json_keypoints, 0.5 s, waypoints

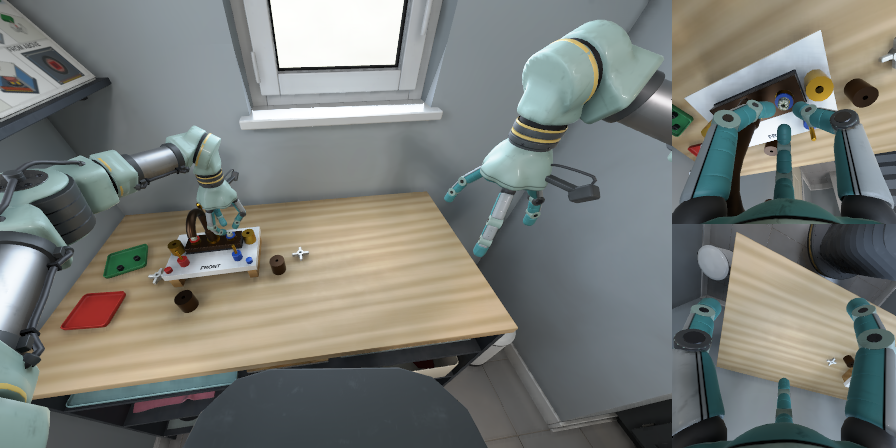R 440 -283 321, 0 0 -100, 0 100 0, 142, tips 0 -82 147, 71 41 147, -71 41 147. L 619 307 137, -1 6 -100, 25 -97 -6, 24, tips 0 20 147, 17 -10 147, -17 -10 146. Base. Camera 111 -2 627, 72 -1 -69, -1 -100 0
{"right": {"points": [440.2, -282.7, 440.8, 439.9, -363.6, 320.7, 439.9, -201.5, 320.9], "thumb": [0.0, -81.8, 146.7], "index": [70.7, 40.8, 146.7], "middle": [-70.7, 40.8, 146.7]}, "left": {"points": [621.2, 300.0, 257.3, 624.9, 285.9, 136.2, 613.9, 328.2, 138.8], "thumb": [0.0, 20.1, 146.6], "index": [17.2, -10.1, 146.6], "middle": [-17.2, -9.8, 146.2]}, "base": [0.0, 0.0, 0.000]}

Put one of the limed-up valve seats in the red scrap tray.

{"right": {"points": [439.5, -282.4, 441.3, 439.2, -363.4, 321.2, 439.2, -201.3, 321.3]}, "left": {"points": [622.1, 300.9, 239.9, 626.8, 287.1, 118.7, 615.4, 329.7, 121.5], "thumb": [0.0, 20.4, 146.7], "index": [16.9, -10.5, 146.3], "middle": [-17.5, -10.0, 146.3]}}
